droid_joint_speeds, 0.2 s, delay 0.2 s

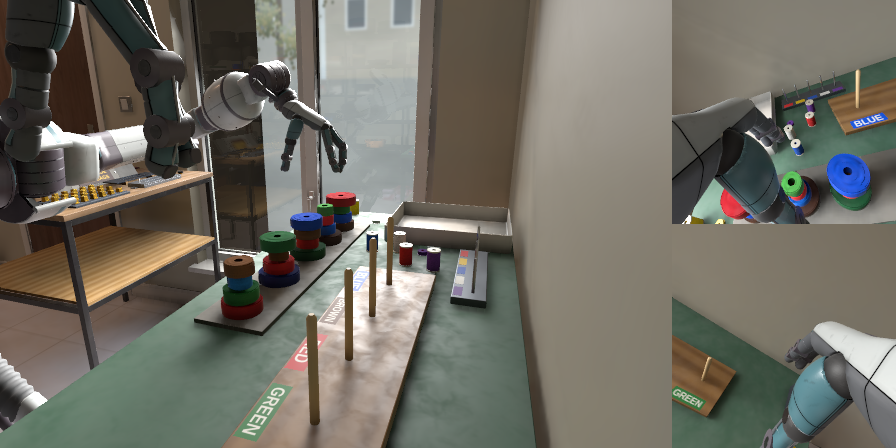R joints 136 46 -61 97 73 -101 45, 785 -229 1214, 0 0 -100, 100 0 0, 119, tips 21 -14 152, 30 130 154, 6 130 155. L joints 116 94 -58 111 89 -73 33, 624 553 1068, 4 -18 -98, -98 -19 -1, 115, tips 22 11 152, 30 -122 156, 6 -127 154. Torso joints 292. Base. Camera 1054 -468 1246, -32 90 -29, 94 33 -1

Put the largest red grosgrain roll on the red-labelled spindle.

[-0.01, 0.01, 0.00, 0.01, 0.00, 0.00, 0.01, 0.00, 0.000, 0.000, 0.000, 0.000, 0.000, 0.000, 0.000, 0.000, 0.000, 0.10, 0.05, -0.37, -0.44, 0.16, 0.30, -0.23, 0.03, 0.000, 0.000, 0.000, 0.000, 0.000, 0.000, 0.000, 0.000, 0.000, 0.004, 0.000, 0.000, 0.00]
